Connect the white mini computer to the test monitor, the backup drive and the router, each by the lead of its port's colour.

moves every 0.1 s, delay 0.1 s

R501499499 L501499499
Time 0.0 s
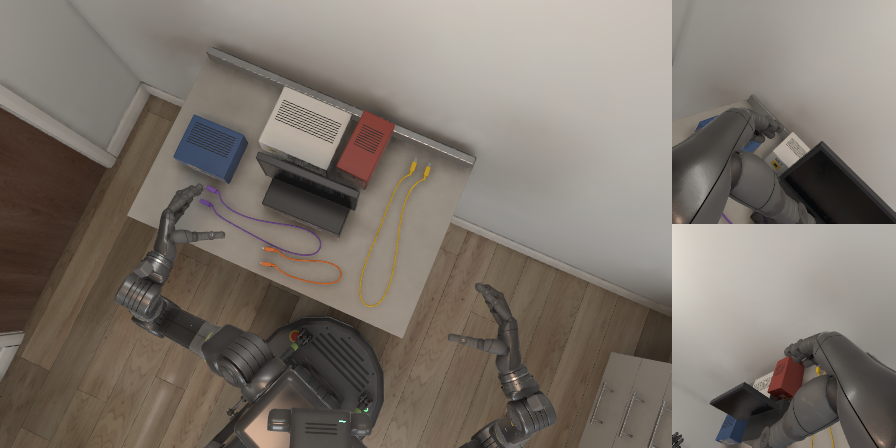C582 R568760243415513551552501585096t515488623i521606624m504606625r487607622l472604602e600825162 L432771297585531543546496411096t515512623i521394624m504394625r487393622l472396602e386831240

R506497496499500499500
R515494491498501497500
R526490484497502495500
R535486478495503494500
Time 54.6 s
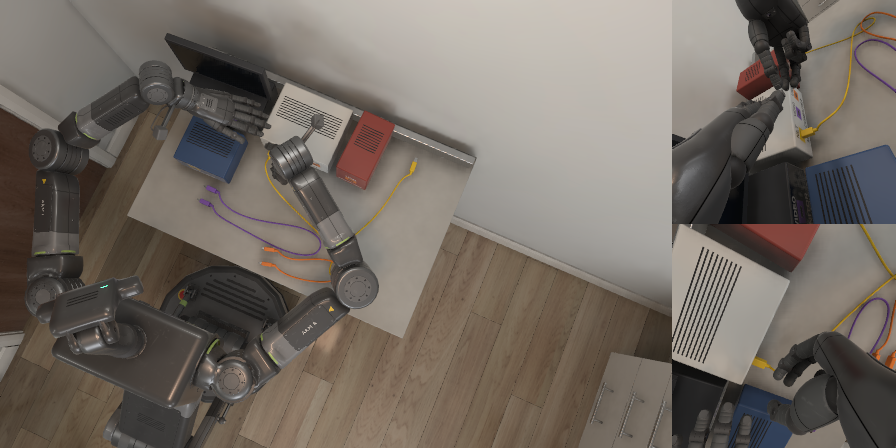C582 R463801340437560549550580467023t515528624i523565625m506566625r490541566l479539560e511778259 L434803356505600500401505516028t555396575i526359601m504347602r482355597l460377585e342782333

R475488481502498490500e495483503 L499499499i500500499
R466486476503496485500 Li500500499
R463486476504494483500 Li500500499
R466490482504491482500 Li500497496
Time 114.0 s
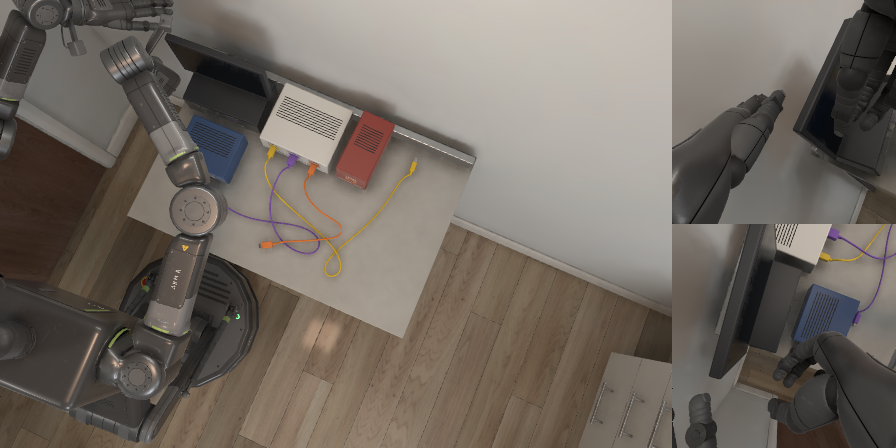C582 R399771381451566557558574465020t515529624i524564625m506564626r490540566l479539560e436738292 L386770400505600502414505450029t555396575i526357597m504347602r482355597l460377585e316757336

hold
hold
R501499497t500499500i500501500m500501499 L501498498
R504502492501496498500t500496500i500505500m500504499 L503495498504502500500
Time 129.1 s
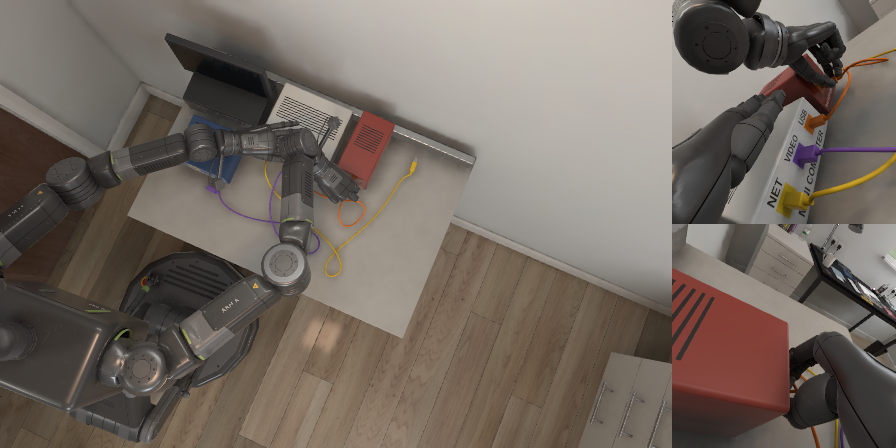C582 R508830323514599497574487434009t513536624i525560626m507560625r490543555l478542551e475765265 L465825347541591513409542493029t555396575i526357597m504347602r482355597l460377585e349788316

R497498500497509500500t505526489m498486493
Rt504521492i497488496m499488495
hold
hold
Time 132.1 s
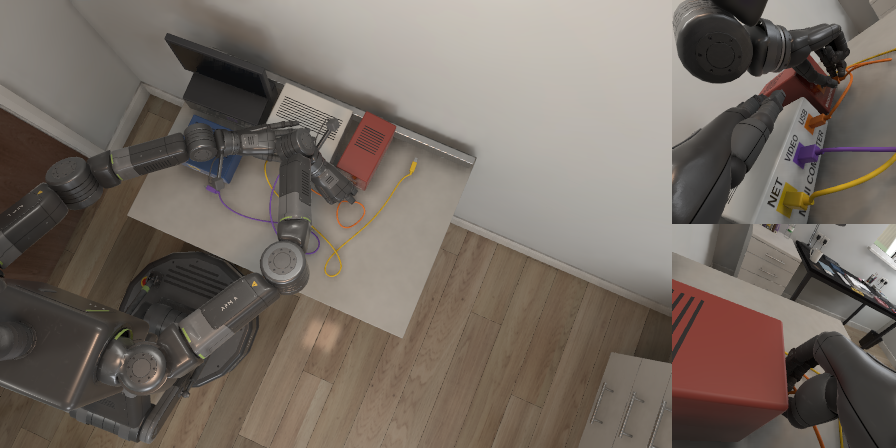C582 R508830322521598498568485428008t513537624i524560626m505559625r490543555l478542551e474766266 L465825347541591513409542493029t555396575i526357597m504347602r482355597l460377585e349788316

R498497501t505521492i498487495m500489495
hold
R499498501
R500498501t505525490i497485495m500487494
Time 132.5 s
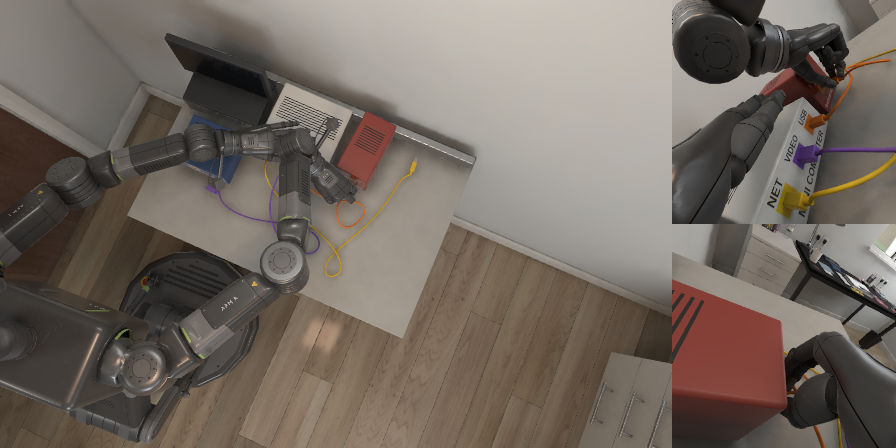C582 R508830322520598498568485428009t513536624i524560626m506559625r490543555l478542551e474766266 L465825347541591513409542493029t555396575i526357597m504347602r482355597l460377585e349788316

R501499501t505528488i497484494m500486493
R501500501t505530486i496482493m500484492
R501500501
R500499502
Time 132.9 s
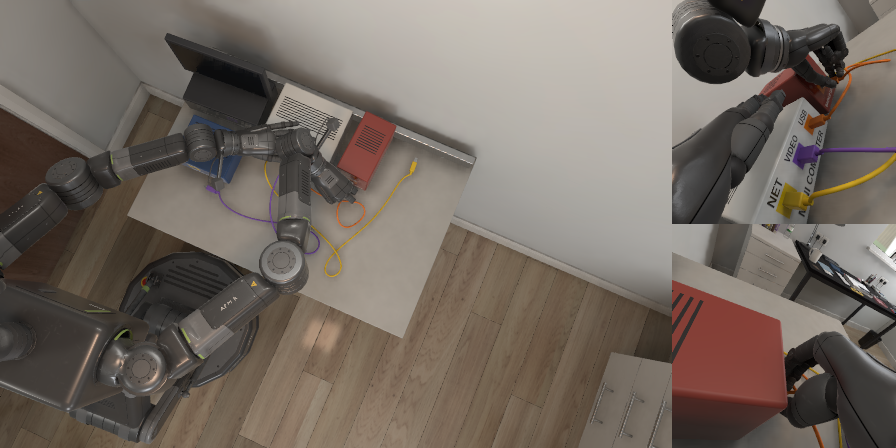C582 R508830322520598498568484428009t513536624i524560626m507559625r490543555l478542551e474766266 L465825347541590513409542493029t555396575i526357597m504347602r482355597l460377585e349788316

R500498503
hold
R499498503
hold
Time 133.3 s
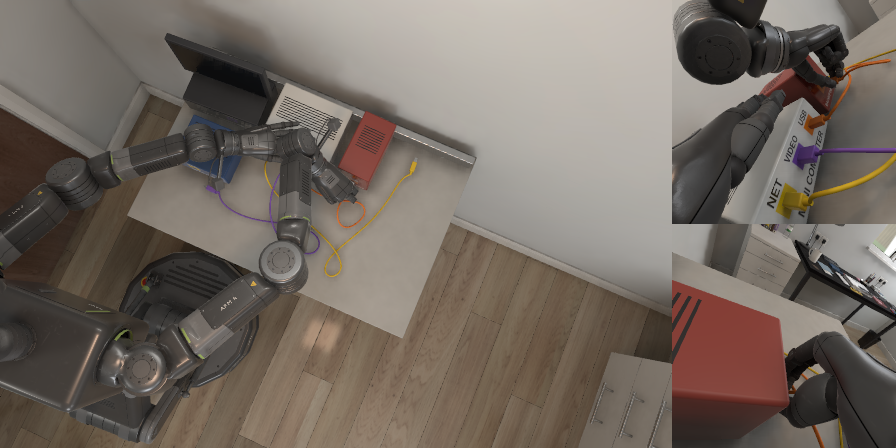C582 R508830322520598498568484428009t514537624i524560626m508559625r490543555l478542551e474766267 L465825346541590513409542493029t555396575i526357597m504347602r482355597l460377585e349788316

hold
R497498499
R494498494
R490498485500500500500
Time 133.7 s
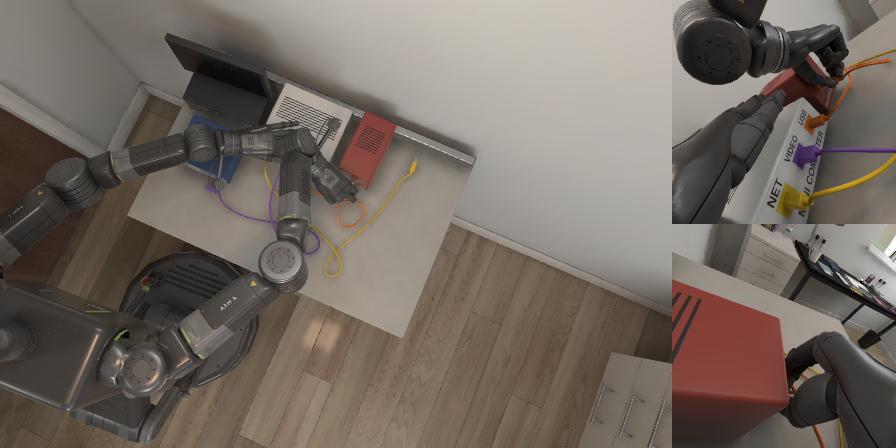C582 R508830322520598498568485428009t514536624i524560626m508559625r490543555l478542551e475766266 L465825347541591513409542493029t555396575i526357597m504347602r482355597l460377585e349788316

R488498478t504527488i497483493m497486493
R488498477t503522492i498486495m497489495
R489498481
R492499489m500489495
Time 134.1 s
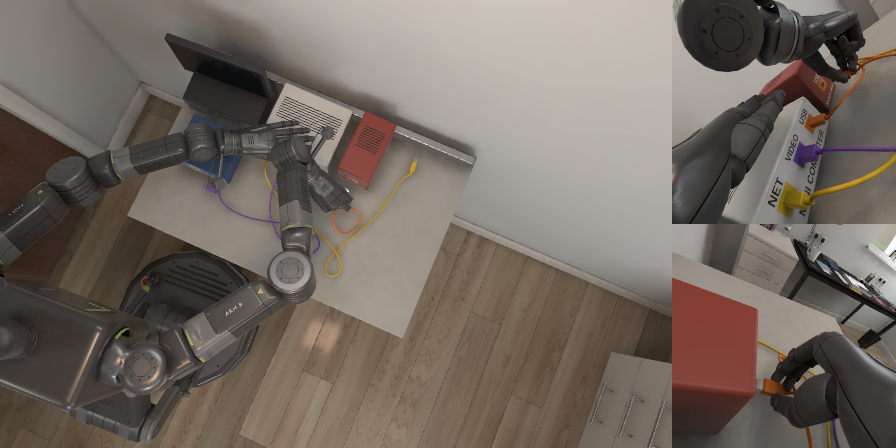C582 R504830315521598498568485428009t514536624i524560626m505558625r490543555l478542551e480765258 L465825347541591513409542493029t555396575i526357597m504347602r482355597l460377585e349788316

hold
hold
hold
R499498499
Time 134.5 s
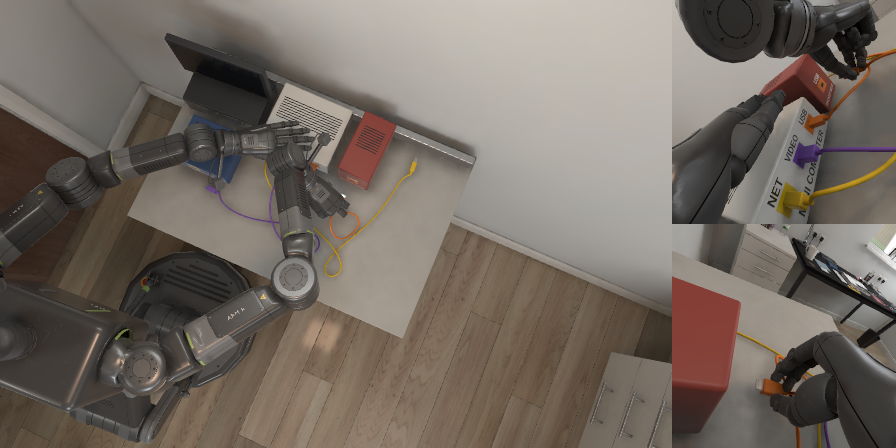C582 R503830313520598498568485428009t514536624i525560626m506558625r490543555l478542551e480765258 L465825347541591513409542493029t555396575i526357597m504347602r482355597l460377585e349788316

hold
hold
R499497499
hold
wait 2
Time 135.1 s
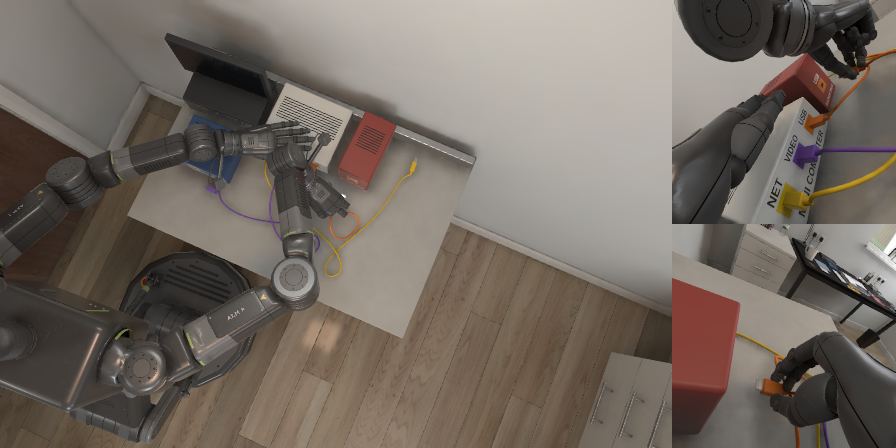C582 R503830313520598498568485428009t514536624i525560626m506558625r490543555l478542551e480765257 L465825347541591513409542493029t555396575i526357597m504347602r482355597l460377585e349788316

R503498505499498502500
R508498511498495504500
R511498516498493505500
R511498516498493505500
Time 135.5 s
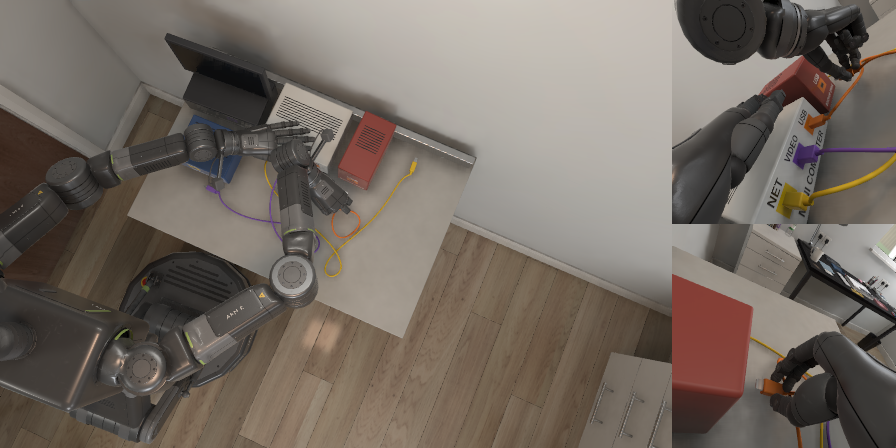C582 R505830317516599497572486432009t514536624i525560626m506558625r490543555l478542551e479765260 L465825347541591513409542493029t555396575i526357597m504347602r482355597l460377585e349788316

R509498514498494504500
R507498510499495503500
R503498506
R502498503500499500500
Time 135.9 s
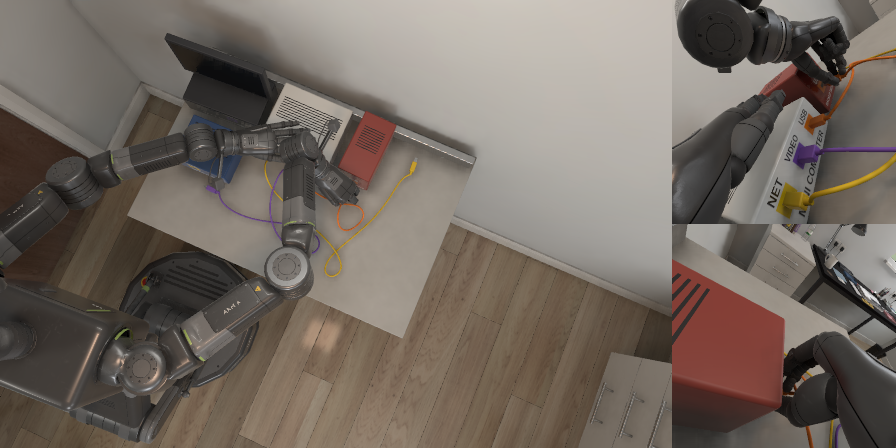C582 R508830321512599496577488437009t514536624i525560626m506558625r490543555l478542551e477765263 L465825347541591513409542493029t555396575i526357597m504347602r482355597l460377585e349788316

R500498502
R500498502
R500498502
R501499503501499499500t503524490i497485495m499488495
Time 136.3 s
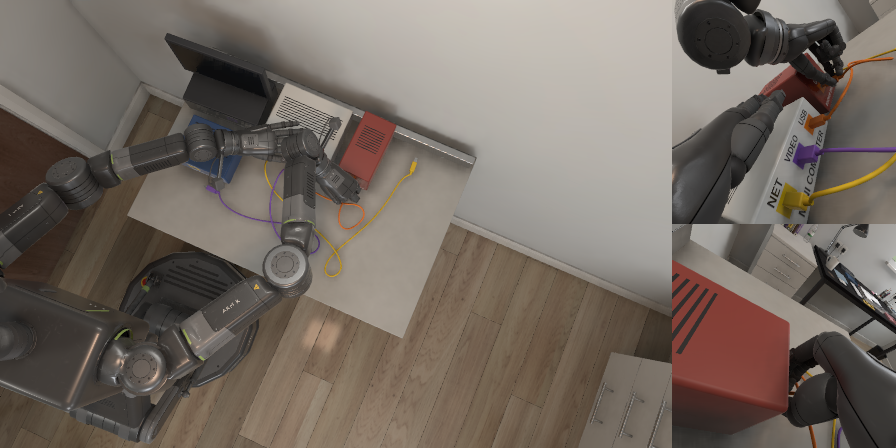C582 R509830322512599495577488437009t514536624i525560626m506558625r490543555l478542551e476765264 L465825347541591513409542493029t555396575i526357597m504347602r482355597l460377585e349788316

Rt504527488i497484494m499487494
Rt505530487i496482493m500485493
R499498501t506531486i496481493m500484492
hold
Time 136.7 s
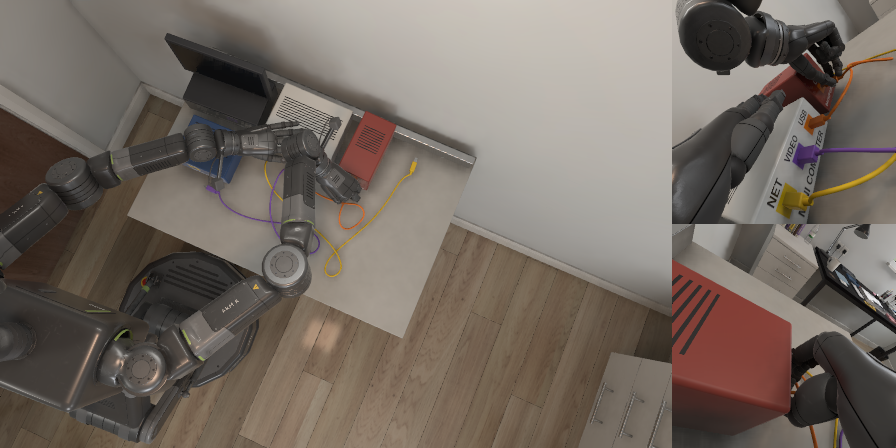C582 R509830322512599496577488438008t513537624i524560626m507558626r490543555l478542551e476765264 L465825346541591513409542493029t555396575i526357597m504347602r482355597l460377585e349788316

Ri496481492
hold
hold
R499499501
hold
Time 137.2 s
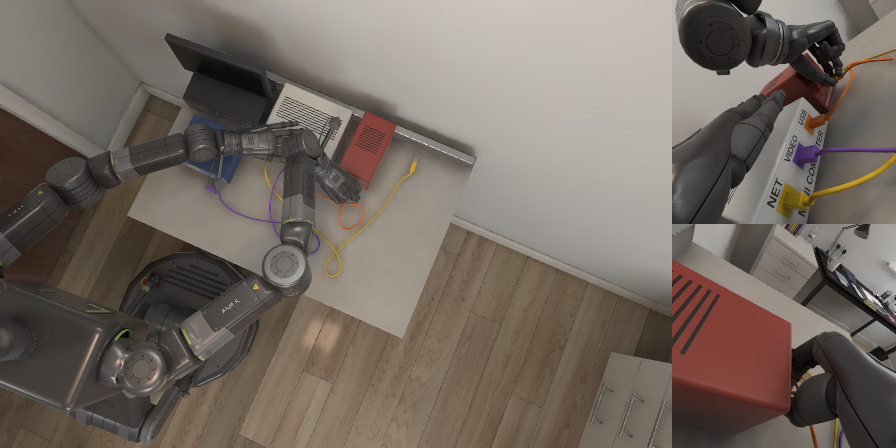C582 R509830322512599496577488438008t513536624i524560626m506558626r490543555l478542551e476765264 L465825347541591513409542493029t555396575i526357597m504347602r482355597l460377585e349788316

R499499502
hold
hold
hold
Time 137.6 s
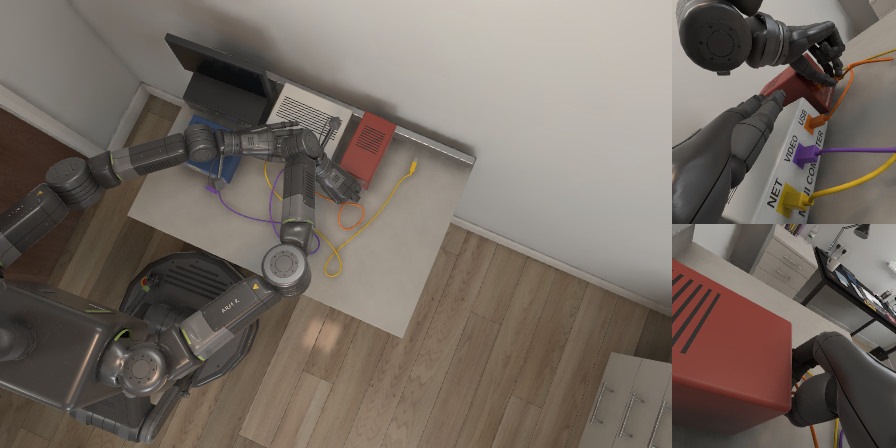C582 R509830322512599496577488438008t513537624i524560626m506558626r490543555l478542551e475765265 L464825347541591513409542493029t555396575i526357597m504347602r482355597l460377585e349788316

R499499501
R499500501
hold
hold
hold
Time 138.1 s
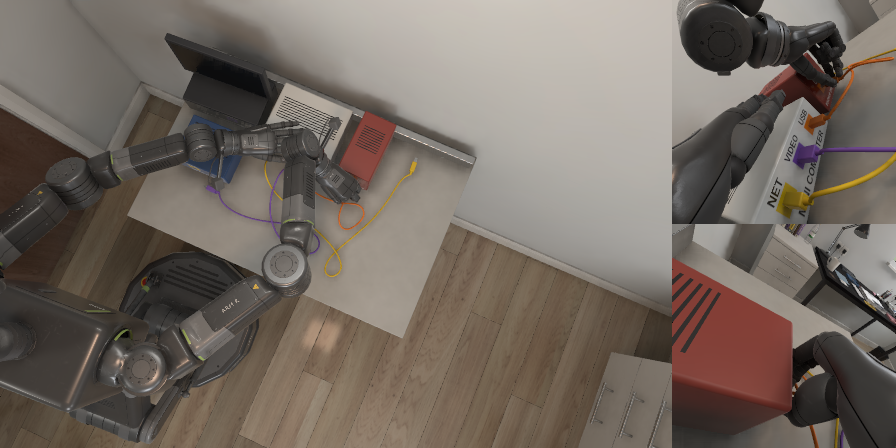C582 R509830322513599496577488438008t513537624i524560626m506558626r490543555l478542551e476765264 L464825347541591513409542493029t555396575i526357597m504347602r482355597l460377585e349788316

R500499502
hold
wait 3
R500499501
hold
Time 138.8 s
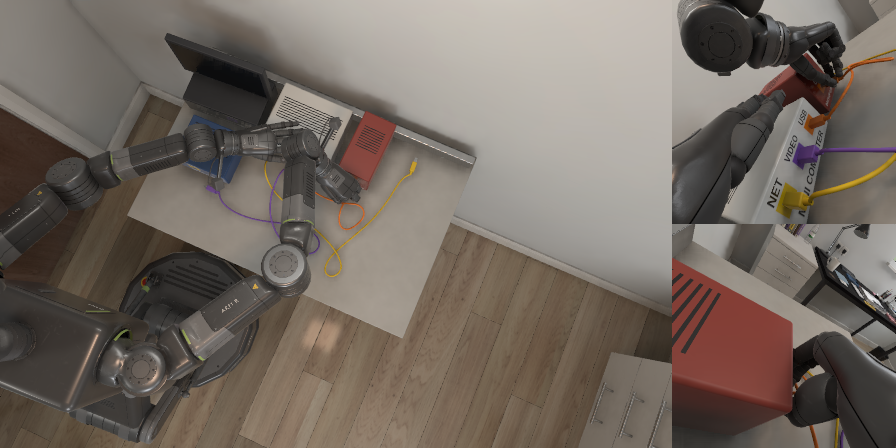C582 R510830322512599496577488438008t513537624i524560626m506558626r490543555l478542551e475765265 L464825347541591513409542493029t555396575i526357597m504347602r482355597l460377585e349788316

hold
R501498501
hold
R501499502
R500499502
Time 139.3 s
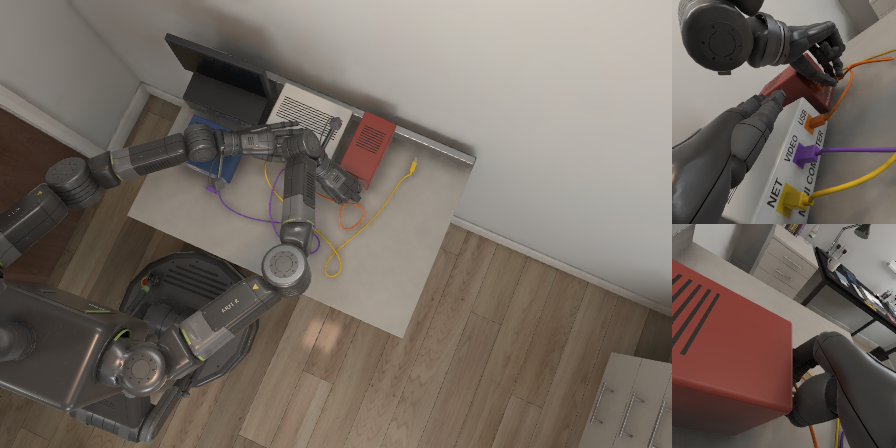C582 R510830322512599496577488438008t512537624i524560626m506558626r490543555l478542551e476765264 L465825347541591513409542493029t555396575i526357597m504347602r482355597l460377585e349788316

hold
hold
R498498500
R497497497501499500500
R497497496501498500500
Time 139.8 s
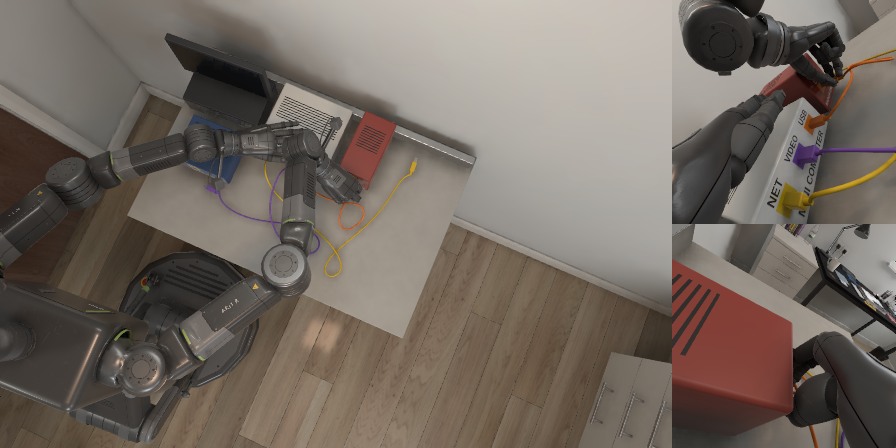C582 R510830322513599496577488438008t513537624i524560626m506558626r490543555l478542551e476765264 L465825347541591513409542493029t555396575i526357597m504347602r482355597l460377585e349788316

R497497496
R497497497500499500500t504524490i497486495m500488494
Rt503523491m500489494
hold
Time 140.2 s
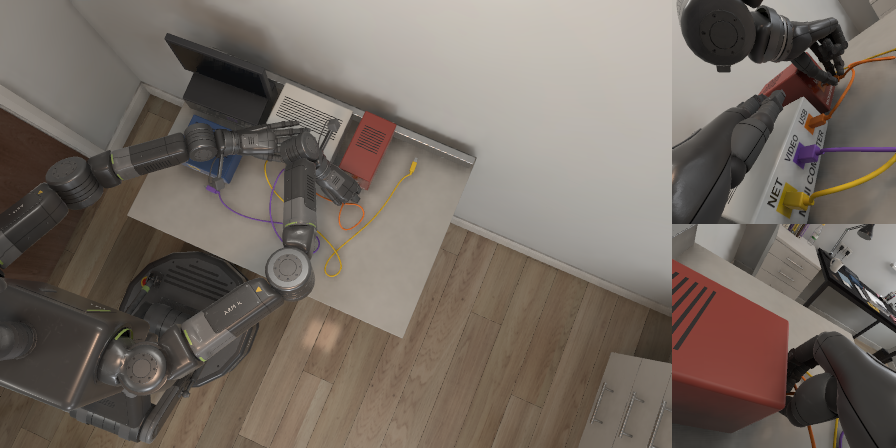C582 R509830321512599497579488439008t514536624i524560626m507557626r490543555l478542551e477764262 L465825347541591513409542493029t555396575i526357597m504347602r482355597l460377585e349788316

hold
hold
Rt502509497i499495498m499496499
Rt503511495i499494497m499494498
